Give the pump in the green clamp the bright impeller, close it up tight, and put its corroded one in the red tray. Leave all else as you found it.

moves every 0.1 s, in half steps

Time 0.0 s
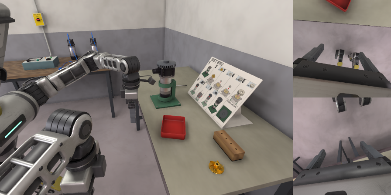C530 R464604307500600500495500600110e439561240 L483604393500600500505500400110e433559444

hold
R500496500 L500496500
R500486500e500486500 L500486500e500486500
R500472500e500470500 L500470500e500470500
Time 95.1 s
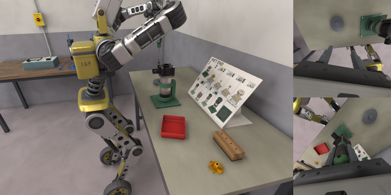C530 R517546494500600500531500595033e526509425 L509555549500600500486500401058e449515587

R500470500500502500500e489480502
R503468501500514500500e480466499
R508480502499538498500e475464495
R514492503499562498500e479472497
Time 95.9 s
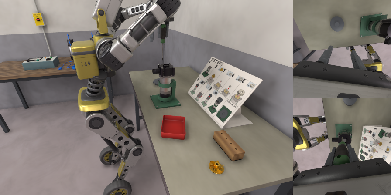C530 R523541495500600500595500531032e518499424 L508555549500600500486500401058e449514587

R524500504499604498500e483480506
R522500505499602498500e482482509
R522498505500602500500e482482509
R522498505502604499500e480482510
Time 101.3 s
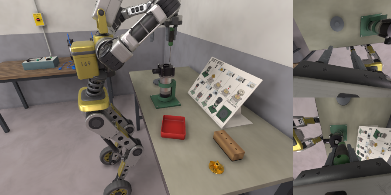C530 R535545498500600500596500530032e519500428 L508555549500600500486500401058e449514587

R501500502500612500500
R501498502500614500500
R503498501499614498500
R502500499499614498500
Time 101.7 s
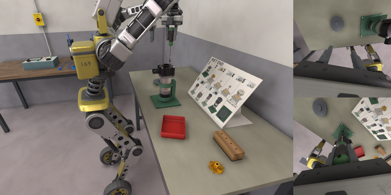C530 R535545498500600500585500447032e514496429 L509555549500600500486500401058e449514587

R502500499500614500500
R502498499500614500500
R501498497500612500500
R499500498499612498500
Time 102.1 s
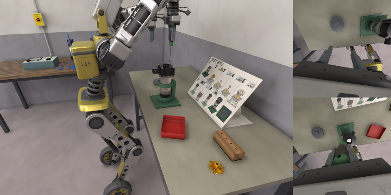C530 R536545498500600500515500401032e510491431 L509555549500600500486500401058e449514587

R499500498499614498500
R500498500500614500500e489490505
R501498497500606500500e505502497
R501500497500566500500
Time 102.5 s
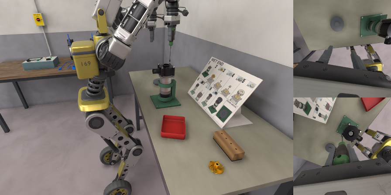C530 R536545498500600500436500423032e507489431 L508555549500600500486500401058e449514587

hold
R498500501500504500500
R500500500
hold
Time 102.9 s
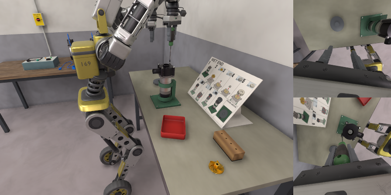C530 R536545497500600500428500430032e507489431 L509555549500600500486500401058e449514587

R500502500
R500512500
R502524499500492500500
R503518501500452500500
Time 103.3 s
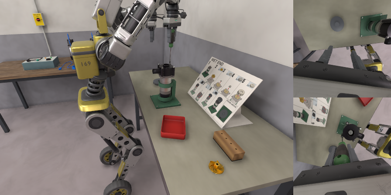C530 R536547497500600500434500425033e507490431 L508555549500600500486500401058e449514587

R501510502500410500500
R501510502500390500500
R501510502501384502500
R501510502501384502500
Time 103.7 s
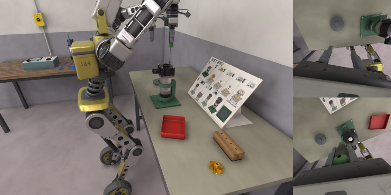C530 R536547498500600500509500400033e514495429 L508555549500600500486500401058e449514587

R501510502500386500500
R501510502500386500500e524524496
R501510502499384503500e522524498
R500510500499384503500e522526498
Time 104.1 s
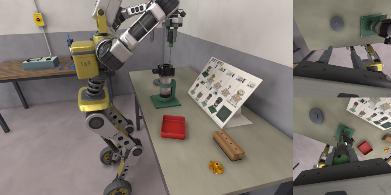C530 R535547498500600500582500442033e519500428 L508555549500600500486500401058e449514587

R500510500500384500500e521526496
R500510500500384500500e519526497
R502510499498386501500
R502510499499386503500
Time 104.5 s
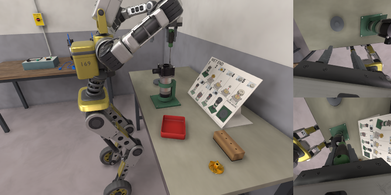C530 R535547498500600500597500524033e522505428 L508555549500600500486500401058e449514587

R501508497501384502500
R501508497500384500500
R502508499500386500500e513520501
R502508499498386501500e511518502
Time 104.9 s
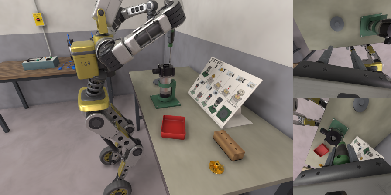C530 R535547498500600500545500589033e526510428 L508555549500600500486500401058e449514587

R502508499500384500500e513522501
R502508499500384500500e506510498
R502508499500386500500e502504499
R502508499500386500500e502504499
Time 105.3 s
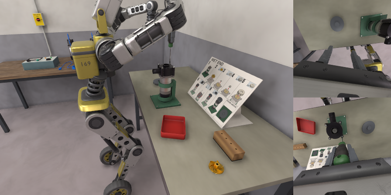C530 R535547497500600500461500592033e527512428 L508555549500600500486500401058e449514587

R503506501500392500500e500500500
R503496501500432500500
R501486502500482500500
R500484500499542498500
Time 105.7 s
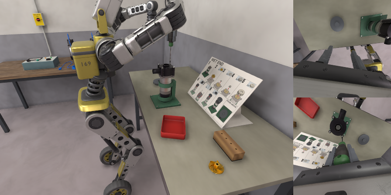C530 R535546497500600500433500574032e526511429 L509555549500600500486500401058e449514587

R498492501499590498500
R498498501500610500500e486476497
R498500501500614500500
R500500500500614500500
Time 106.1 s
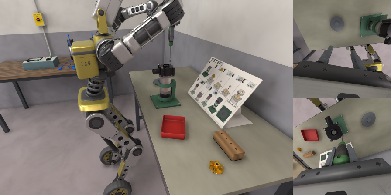C530 R535545497500600500508500600032e524507428 L509555549500600500486500401058e449514587

R501500502502614499500e484476498
R501498502502614499500
R498498501500612500500
R500500500500612500500e481476503
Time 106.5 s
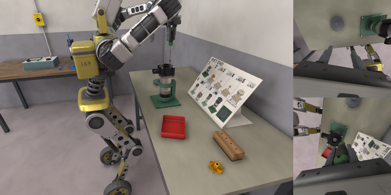C530 R535545498500600500581500559032e520502428 L508555549500600500486500401058e449514587

R503500501500614500500
R501498502500614500500
R501498502500614500500
R501498502499614498500
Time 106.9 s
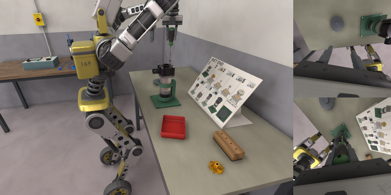C530 R535545498500600500597500476032e516497429 L509555549500600500486500401058e449514587

R502500499499614498500
R502500499500612500500
R502500499500612500500
R502500499499614498500e469476508
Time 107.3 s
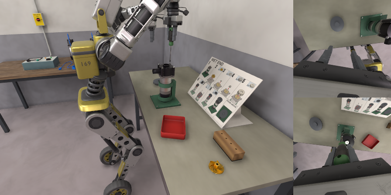C530 R536545498500600500546500411032e512493430 L509555549500600500486500401058e449514587

R499498498499614498500
R499498498500614500500e480484506
R502500499500614500500e489492502
R502500499500614500500e497498499
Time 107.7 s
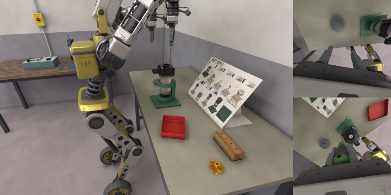C530 R536545498500600500462500408032e507489432 L509555549500600500486500401058e449514587

R499498498499606498500
R499500498500566500500
R500500500500522500500e502500499
hold
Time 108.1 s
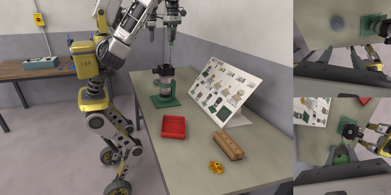C530 R536545497500600500429500430032e506489432 L508555549500600500486500401058e449514587

hold
R497512499
R497524499500492500500
R500520500500452500500
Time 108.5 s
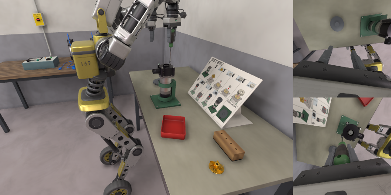C530 R536547497500600500434500425033e507489431 L508555549500600500486500401058e449514587

R501510502500410500500
R501510502499390503500
R501510502499386503500
R500510500501384502500e526524493
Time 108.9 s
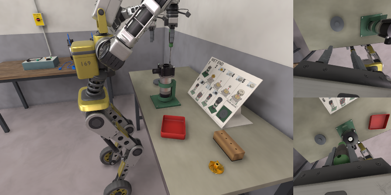C530 R536547498500600500509500400032e513494429 L508555549500600500486500401058e449514587

R500510500501384502500
R498510501498384501500
R499510503498384501500
R500510500499386503500
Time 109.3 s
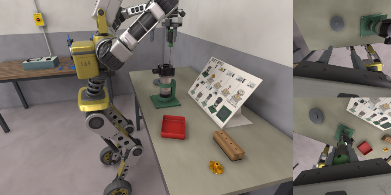C530 R535547498501600500582499442032e518499428 L508555549500600500486500401058e449514587

R500510500499386503500e521524496
R499510498501384502500e518522498
R499510498498384501500
R500510500498384501500
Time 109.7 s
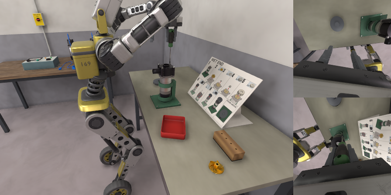C530 R535547498501600500597499524032e522504428 L508555549500600500486500401058e449515587

R502510499498384501500
R501510497499386503500
R501510497499386503500e515522497
R502508499498384501500e511518502
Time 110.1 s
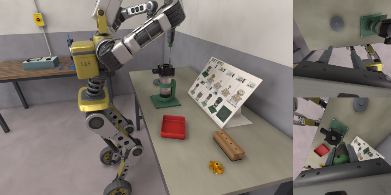C530 R535547498500600500545500589032e525509428 L508555549500600500486500401058e449514587

R502508499500384500500e513522501
R502508499500384500500e513522501
R502510499500384500500e504506500
R502508499500384500500e504506500
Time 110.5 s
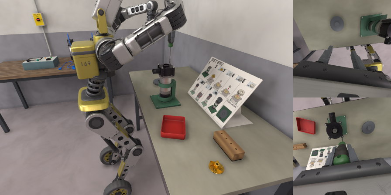C530 R535547497500600500461500592032e527511428 L508555548500600500486500401058e449514587

R502506499500392500500e507512503
R503496501498432501500
R501486502500484500500e491484504
R498484501499544498500e482466498
